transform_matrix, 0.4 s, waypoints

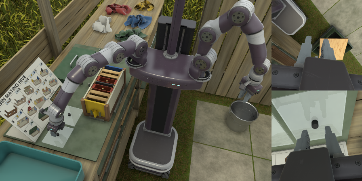R 505 -534 58, -1 -26 -97, 100 -1 0, 35. L 139 437 270, -1 1 -100, 78 63 0, 24. Base. Camera 1061 58 1151, -67 -16 -73, -26 96 3
right matrix: 0.008 1.000 -0.005 0.505 0.966 -0.009 -0.259 -0.534 -0.259 -0.003 -0.966 0.058; gripper: 0.035
left matrix: -0.629 0.777 -0.006 0.139 0.777 0.629 0.009 0.437 0.011 0.000 -1.000 0.270; gripper: 0.024
base: 0.000 0.000 0.000

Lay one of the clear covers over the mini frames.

right matrix: 0.009 1.000 0.002 0.504 0.967 -0.008 -0.255 -0.532 -0.255 0.004 -0.967 0.032
left matrix: -0.629 0.778 -0.006 0.139 0.777 0.629 0.008 0.437 0.010 0.001 -1.000 0.270
